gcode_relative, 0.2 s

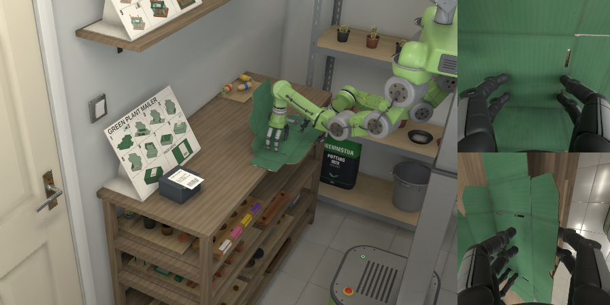R 464 -74 34, 54 0 -84, -84 1 -54, 58, tips 18 -36 147, 18 38 147, -18 38 147, -18 -36 146. L 574 44 17, 0 -1 -100, 1 100 -1, 83, tips 18 50 146, 18 -49 147, -18 -49 147, -18 50 147. Base. Camera -120 1999 1306, 36 -76 -55, -90 -44 2

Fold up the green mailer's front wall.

T1 G91 G1 X15.1 Y-0.1 Z18.5 A-0.2 B5.3 C-0.1 S45.1
T2 G91 G1 X0.0 Y0.0 Z0.0 A0.0 B0.0 C0.0 S85.3
